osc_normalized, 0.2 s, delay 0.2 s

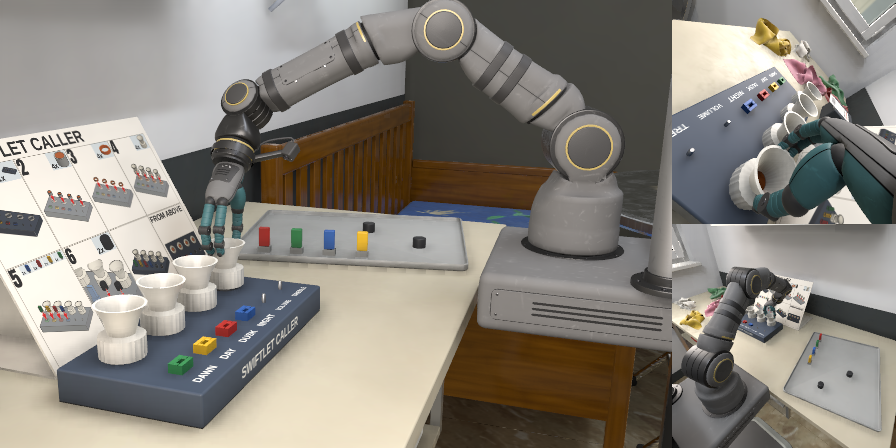R 538 211 108, 0 0 -100, 1 100 0, 52, tips 13 7 104, 20 71 105, 5 72 105. Base. Camera 68 1139 395, 30 -92 -24, -95 -31 1

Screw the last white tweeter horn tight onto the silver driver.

[-0.001, -0.002, -0.007, 0.000, 0.005, -0.580, 0.09, 0.000, 0.000, 0.000, 0.000, 0.000, 0.000, 0.000, 0.000, 0.000, 0.000, 0.000, 0.000]
